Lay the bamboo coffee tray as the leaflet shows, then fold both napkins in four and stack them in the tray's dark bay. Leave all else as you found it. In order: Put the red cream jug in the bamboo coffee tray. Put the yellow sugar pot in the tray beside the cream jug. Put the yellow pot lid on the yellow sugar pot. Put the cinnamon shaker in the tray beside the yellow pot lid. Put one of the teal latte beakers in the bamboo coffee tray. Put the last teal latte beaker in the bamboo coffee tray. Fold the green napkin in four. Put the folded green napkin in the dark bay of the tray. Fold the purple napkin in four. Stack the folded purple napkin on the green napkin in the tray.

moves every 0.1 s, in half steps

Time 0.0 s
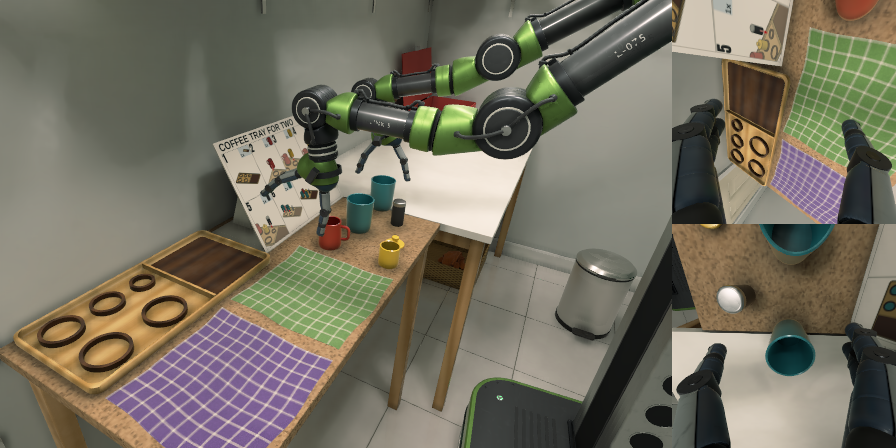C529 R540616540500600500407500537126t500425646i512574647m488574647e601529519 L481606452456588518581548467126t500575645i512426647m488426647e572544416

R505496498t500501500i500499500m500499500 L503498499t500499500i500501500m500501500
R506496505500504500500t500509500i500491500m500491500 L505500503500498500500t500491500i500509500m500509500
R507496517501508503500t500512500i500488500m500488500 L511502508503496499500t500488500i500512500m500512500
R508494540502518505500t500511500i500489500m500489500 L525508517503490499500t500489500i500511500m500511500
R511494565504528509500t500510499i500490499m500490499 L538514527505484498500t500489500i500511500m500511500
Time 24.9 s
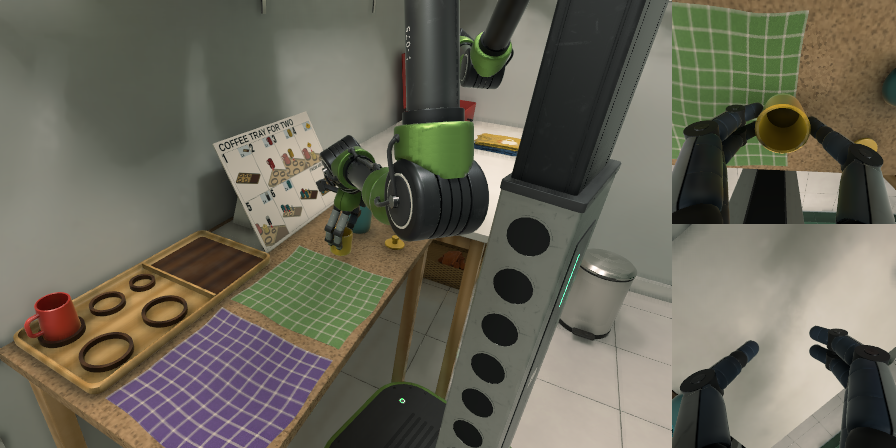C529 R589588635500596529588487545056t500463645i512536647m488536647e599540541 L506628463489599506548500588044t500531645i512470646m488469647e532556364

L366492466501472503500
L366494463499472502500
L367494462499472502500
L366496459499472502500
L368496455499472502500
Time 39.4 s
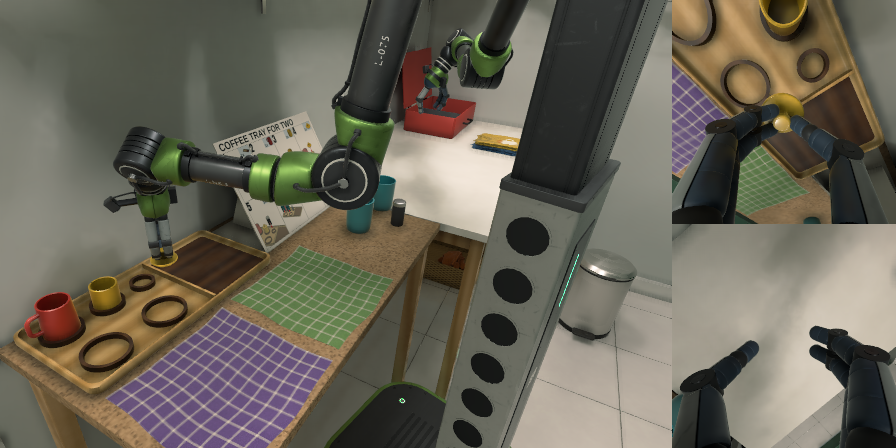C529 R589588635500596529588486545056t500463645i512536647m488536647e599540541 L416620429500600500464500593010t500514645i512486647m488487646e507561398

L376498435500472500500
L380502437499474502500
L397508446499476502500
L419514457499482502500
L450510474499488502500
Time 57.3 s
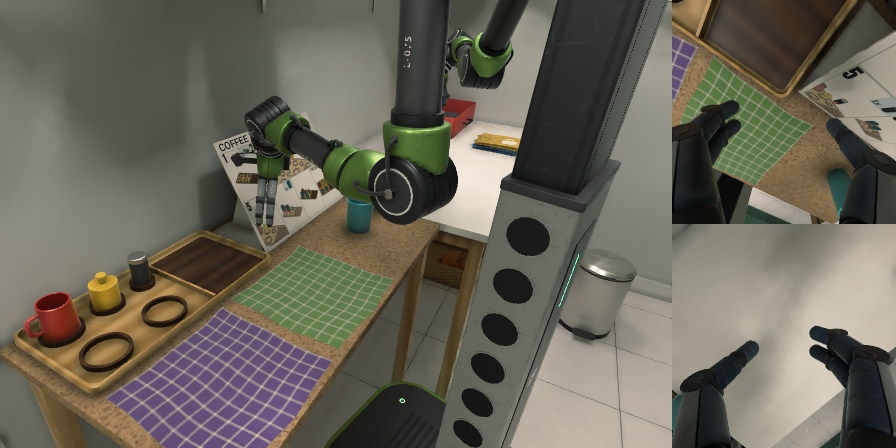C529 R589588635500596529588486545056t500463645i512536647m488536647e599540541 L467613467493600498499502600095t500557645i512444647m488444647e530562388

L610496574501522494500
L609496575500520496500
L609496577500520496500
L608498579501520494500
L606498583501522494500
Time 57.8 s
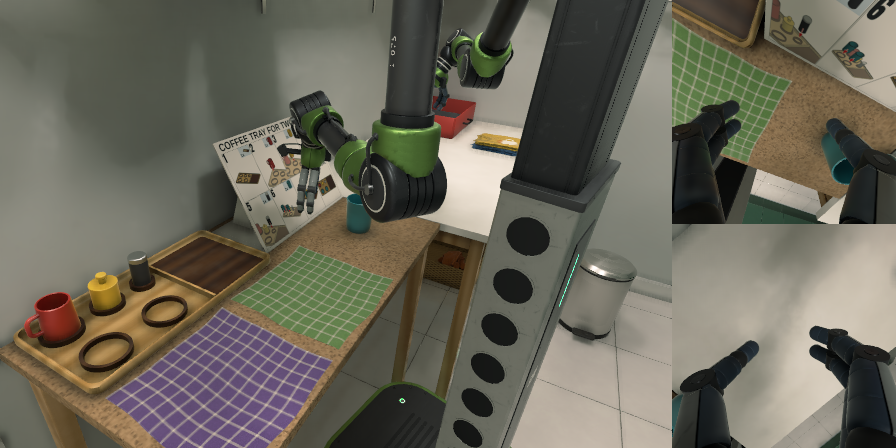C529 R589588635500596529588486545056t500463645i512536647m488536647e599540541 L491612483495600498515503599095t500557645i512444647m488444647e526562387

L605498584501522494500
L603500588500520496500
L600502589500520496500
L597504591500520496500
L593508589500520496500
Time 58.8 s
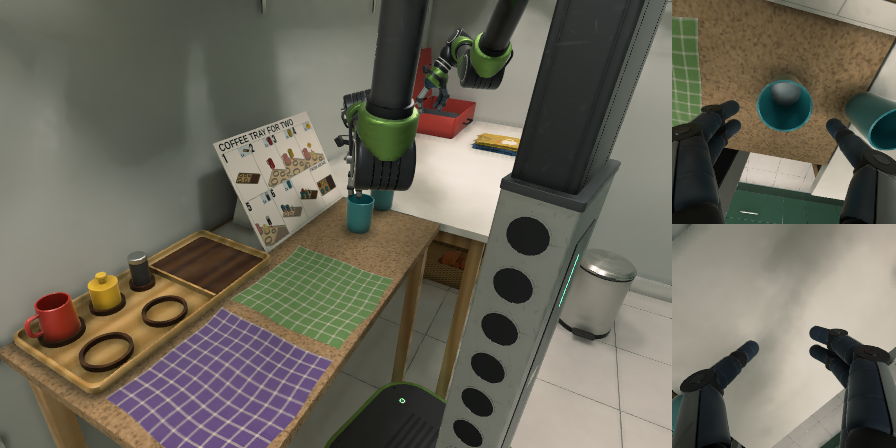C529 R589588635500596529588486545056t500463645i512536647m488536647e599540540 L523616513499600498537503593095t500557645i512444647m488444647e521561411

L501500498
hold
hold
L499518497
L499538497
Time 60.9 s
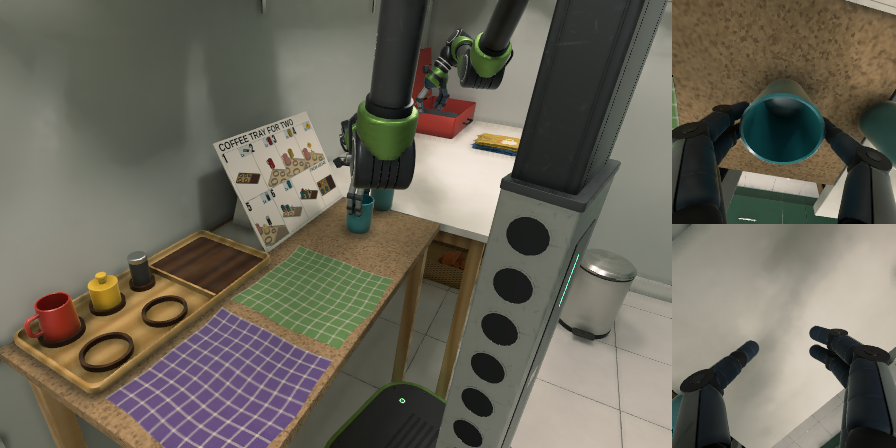C529 R589588635500596529588486545056t500463645i512536647m488536647e599540541 L523630513499600498537502593069t500543646i512457647m488456647e521561412

L492474489t500485498i500511499m500512499
L482452479500498500500
L459444454500492500500m500513499
L435450425500488500500
L420466404500486500500
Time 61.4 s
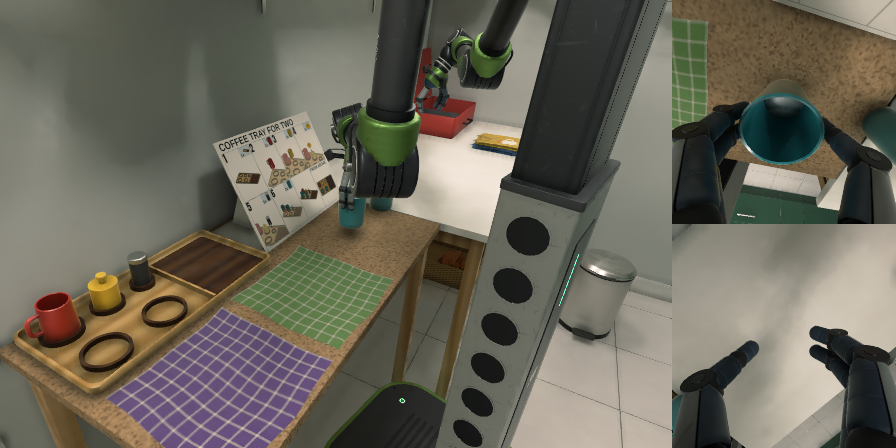C529 R589588635500596529588487545056t500463645i512536647m488536647e599540541 L515622504500600498533502594068t500542645i512457647m488456647e521562405

L412476397500486500500
L410484396500484500500
L408488395499484502500
L408490395499484502500
L408492395499484502500
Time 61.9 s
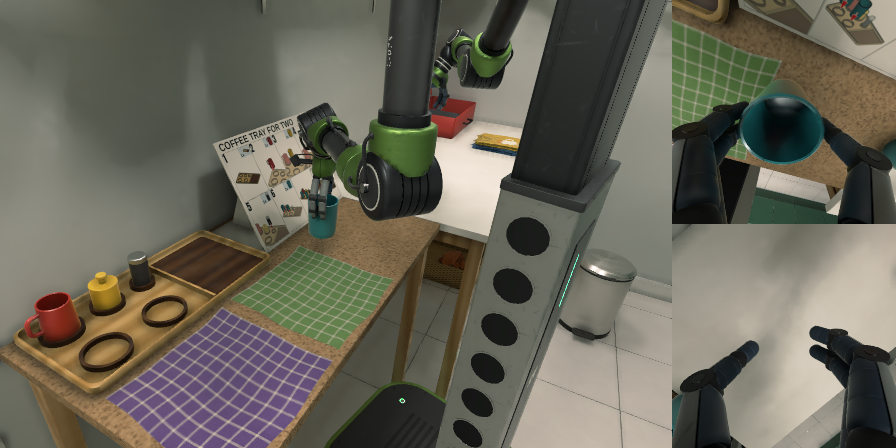C529 R589588635500596529588487545056t500463645i512536647m488536647e599540541 L497619485500600498523502597068t500542645i512457647m488456647e525562388

L409492394499484502500
L407494393499484502500
L407496393499484502500
L406496394499484502500
L406496394499484502500
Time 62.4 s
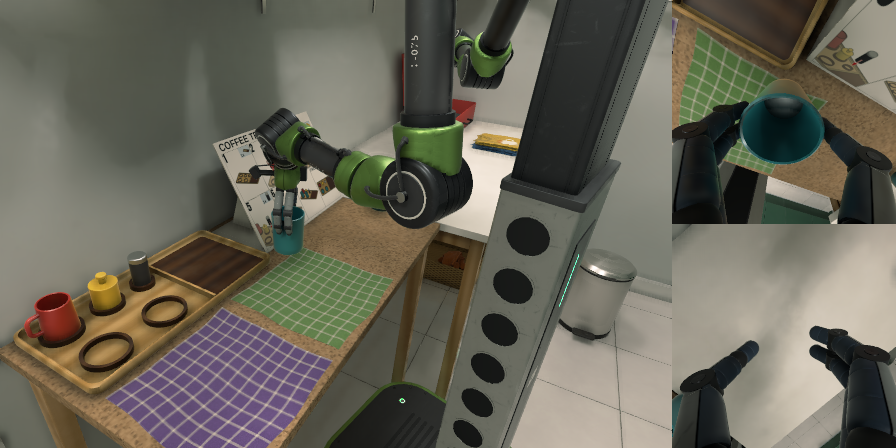C529 R589588635500596529588487545056t500463645i512536647m488536647e599540541 L475618461500600499510501599068t500542645i512457647m488456647e534561383

L406496394499484502500
L406496394497484501500
L406496394497484501500
L405496393499484502500
L405498393499484502500
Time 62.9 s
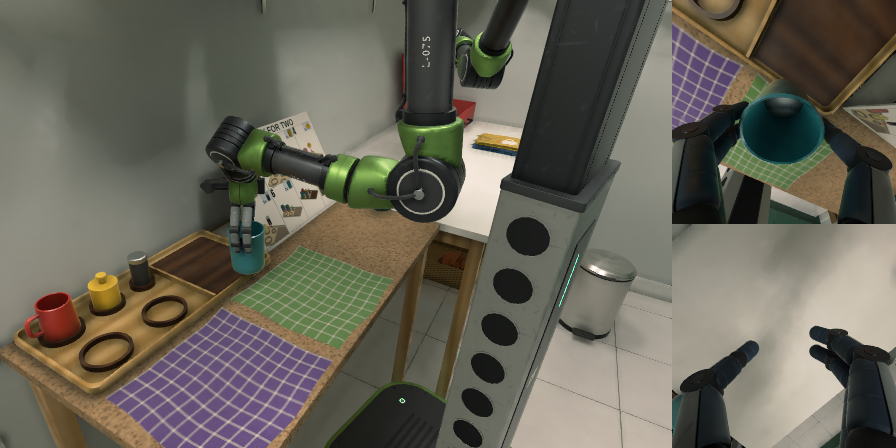C529 R589588635500596529588487545056t500463645i512536647m488536647e599540541 L455617439500600499498501600068t500542645i512457647m488456647e536561390

L405498393500484500500
L405498393498484499500
L405498393497484501500
L405498393497484501500
L405500392497484501500
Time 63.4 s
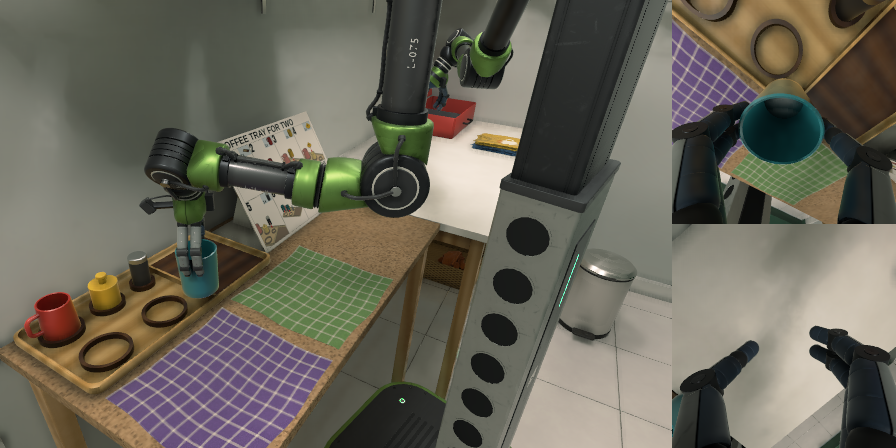C529 R589588635500596529588486545056t500463645i512536647m488536647e599540541 L434618417500600499486501599068t500542645i512457647m488456647e524562396

L405500392497484501500
L407500393499484502500
L406502394499484502500
L406506394500486500500
L410508396498486499500
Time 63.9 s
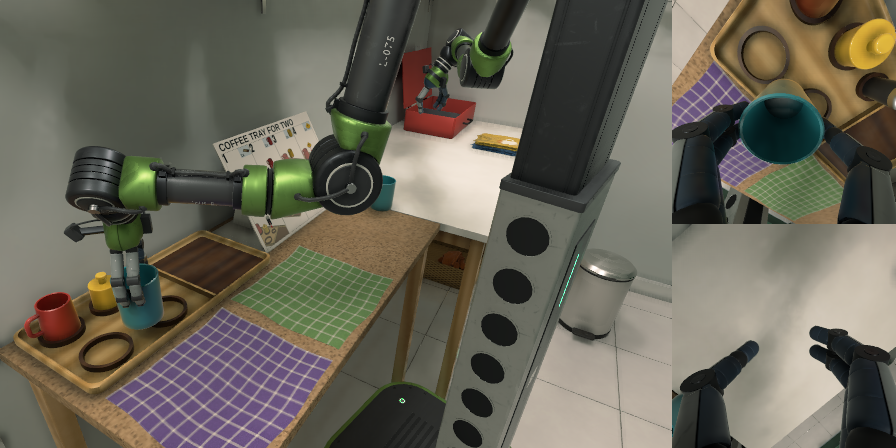C529 R589588635500596529588486545056t500463645i512536647m488536647e599540541 L414619395501600499475501597068t500542645i512457647m488456647e505561393

L423512410498488499500
L441514428499490502500
L464512456499492502500
hold
hold
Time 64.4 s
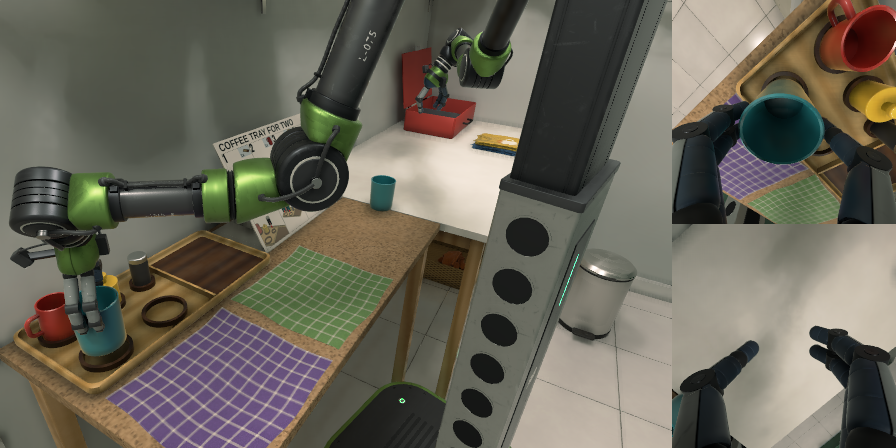C529 R589587635500596529588486545056t500463645i512536647m488536647e599540541 L404622383501600499469502595068t500542645i512457647m488456647e492557388

L501496498
hold
hold
hold
L500510500
L500520500
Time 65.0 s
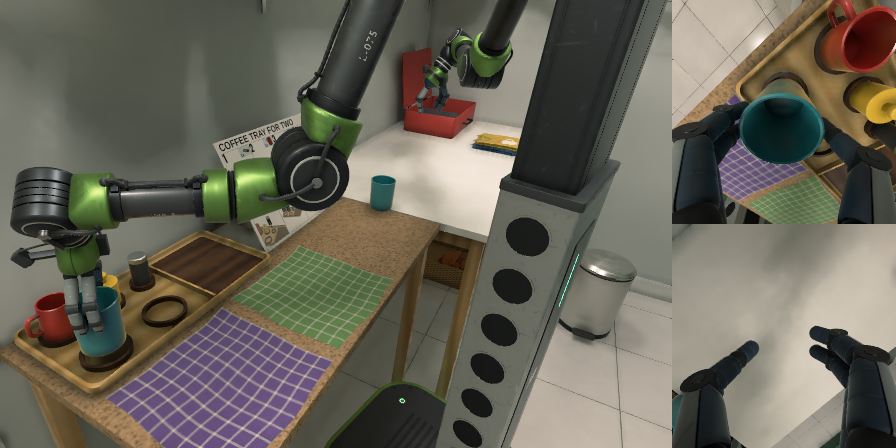C529 R589588635500596529588486545056t500463645i512536647m488536647e599540541 L403622383500600498469502595068t500542645i512457647m488456647e492557388

L500526500
L501524498
L501524498
L501522498
L501514498
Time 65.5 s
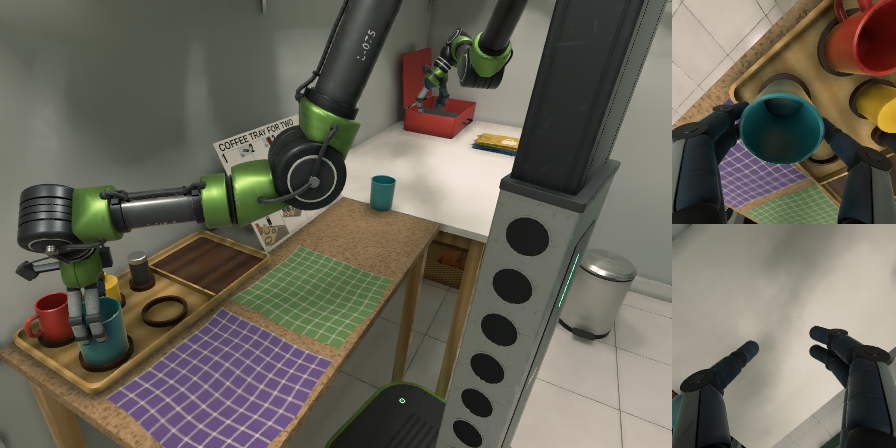C529 R589588635500596529588486545056t500463645i512536647m488536647e599540541 L403628383501600498469502595068t500542645i512457647m488456647e491557388

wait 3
L501502498t500493500i500506500m500506500
Lt500499500i500500501m500500501
Lt500501500i500498500m500498500
Lt500503500i500497500m500497500
L501500498t500504500i500496500m500496500
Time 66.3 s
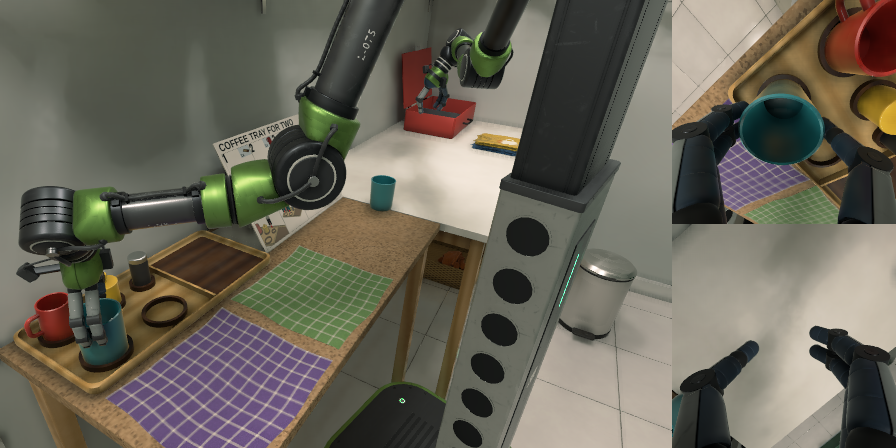C529 R589588635500596529588486545056t500463645i512536647m488536647e599540541 L403629383500600498469502595073t500544646i512455647m488454647e491557388

Lt500509500i500493500m500493500
Li500495500m500496500
Lt500505500
hold
hold
L501484498
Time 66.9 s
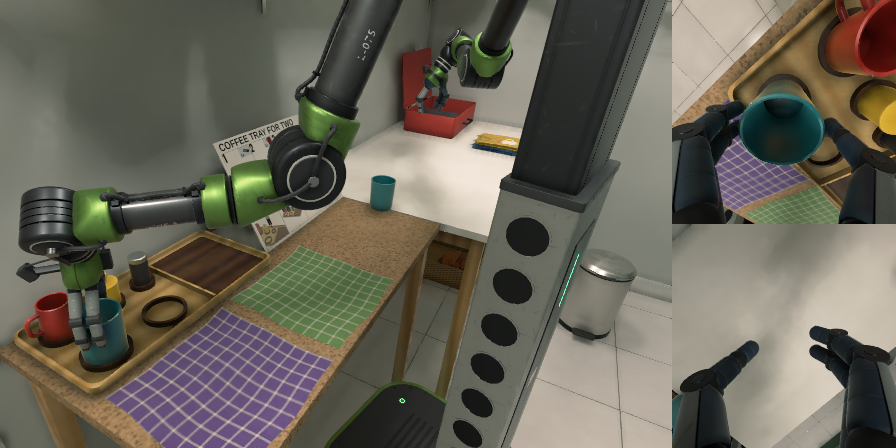C529 R589588635500596529588486545056t500463645i512536647m488536647e599540541 L403629383500600498469502595086t500552646i512449647m488449647e491557388

L501458498
L508436506500502500500
L522426523500504500500
L542434549500508500500t500505500i500495500m500494500
L565452575500512500500
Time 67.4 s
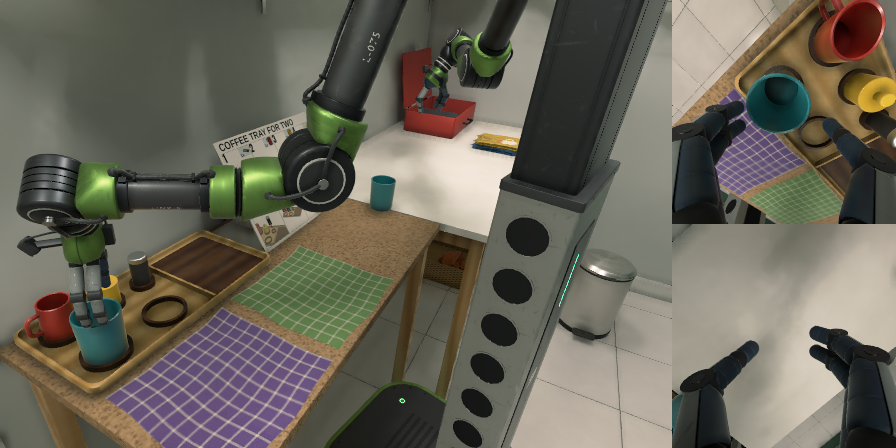C529 R589587635500596529588486545056t500463645i512536647m488536647e599540541 L406617387500600498471502596088t500553646i512448647m488448647e496558390

L580470594501514498500
L588482603501516498500
L589488605501516498500
L589490605501516498500
L589492605503516499500
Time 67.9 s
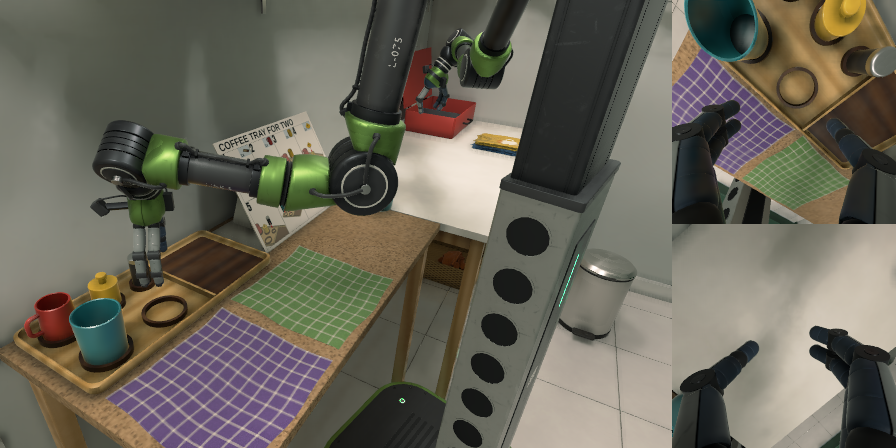C529 R589588635500596529588486545056t500463645i512536647m488536647e599540541 L422612406500600497480503598096t500557646i512444647m488444647e513562396

L589494605503516499500
L589496605502516501500
L588498607502516501500
L589498605503516499500
L589498605503516499500
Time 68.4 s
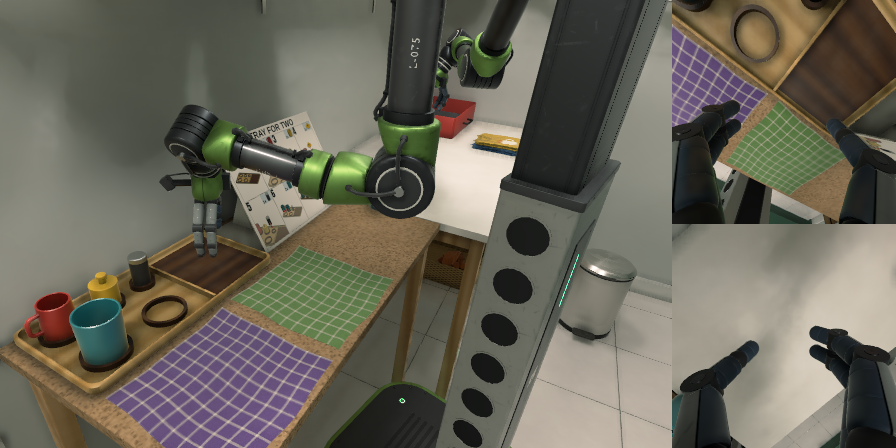C529 R589588635500596529588486545056t500463645i512536647m488536647e599540541 L444611432499600497493503600096t500557646i512444647m488444647e528562394

L589498605503516499500
L589498605503516499500
L589500605501516498500
L588498607503516499500
L588500607503518499500
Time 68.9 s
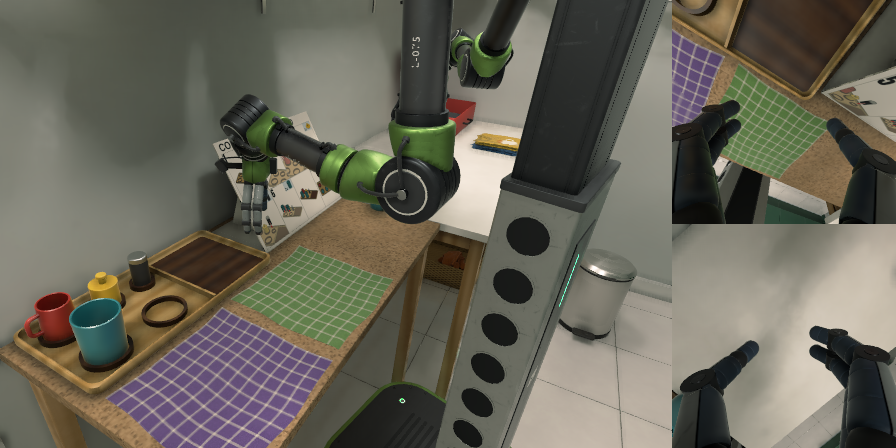C529 R589588635500596529588486545056t500463645i512536647m488536647e599540541 L463611455499600497506503600096t500557646i512444647m488444647e532561388

L588500607503518499500
L588500607503516499500
L588500607503516499500
L588500607503516499500
L588500607501516498500
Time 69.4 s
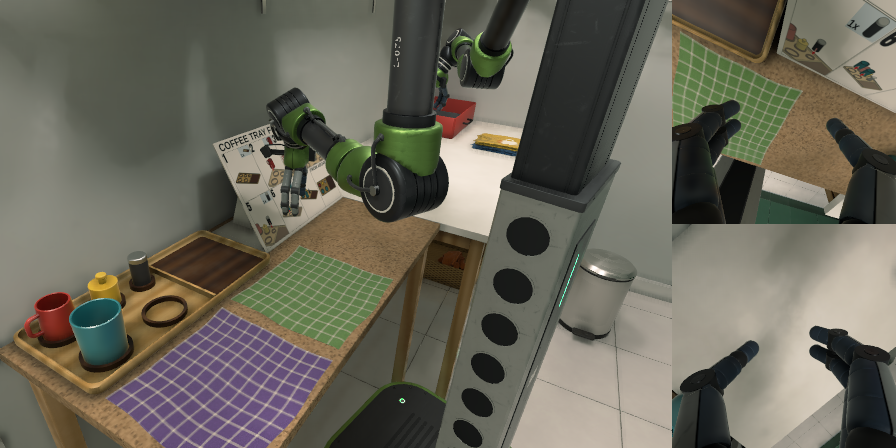C529 R589588635500596529588486545056t500463645i512536647m488536647e599540541 L482611478499600497518503598096t500557646i512444647m488444647e526562389

L588500607501516498500
L589500610501516498500
L590500608503516499500
L590500608503516499500
L590500608503516499500
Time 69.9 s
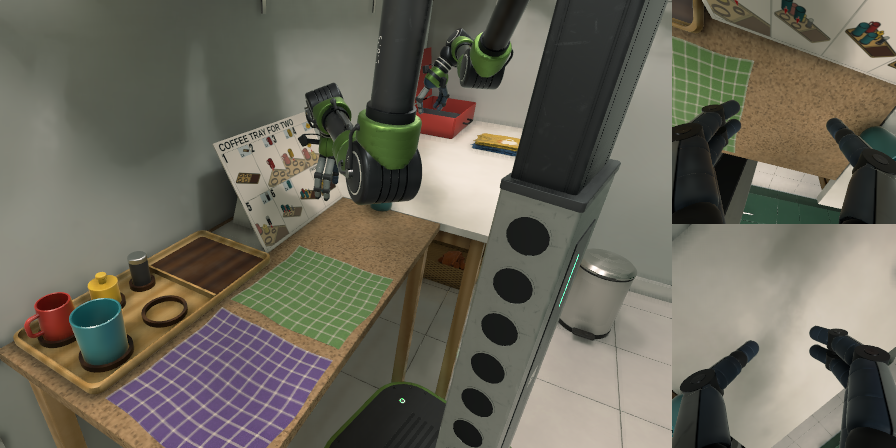C529 R589588635500596529588486545056t500463645i512536647m488536647e599540541 L500611499499600497528503596096t500557646i512444647m488444647e520562402

L588500607501516498500
L588500607501516498500
L588502607501516498500
L588502607503516499500
L588504607503516499500
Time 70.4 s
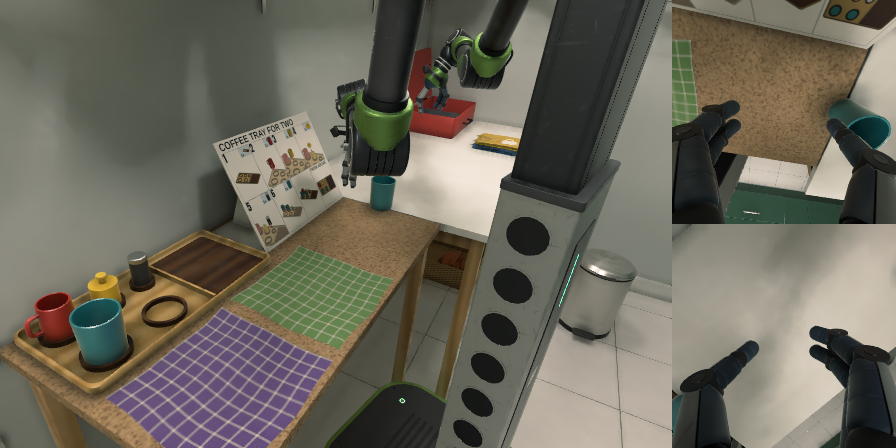C529 R589588635500596529588486545056t500463645i512536647m488536647e599540541 L519612522499600497540503592096t500557646i512444647m488444647e520558423

L589504605503516499500
L589508605501516498500
L580510596501516498500
L568514581503514499500
L547512556
